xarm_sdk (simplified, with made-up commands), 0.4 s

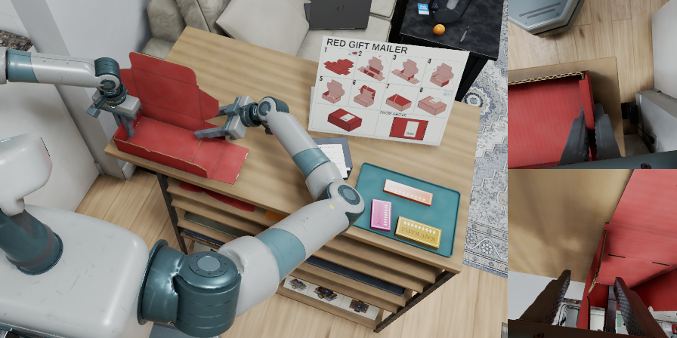R 674 -44 916, 8 82 -57, -100 9 -1, 69. L 618 190 878, 1 0 -100, 12 99 0, 9. Base. Camera -106 -340 2003, 51 9 -85, 21 -98 3
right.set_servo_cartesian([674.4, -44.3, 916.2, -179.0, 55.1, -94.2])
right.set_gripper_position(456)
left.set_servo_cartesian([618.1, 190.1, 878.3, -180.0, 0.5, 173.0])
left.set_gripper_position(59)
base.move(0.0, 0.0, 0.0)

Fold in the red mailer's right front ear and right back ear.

right.set_servo_cartesian([608.4, -112.2, 891.8, -173.4, 38.4, -77.1])
right.set_gripper_position(847)
left.set_servo_cartesian([618.1, 189.4, 879.0, -180.0, 0.1, 172.8])
left.set_gripper_position(27)
base.move(-0.2, 0.1, 0.0)
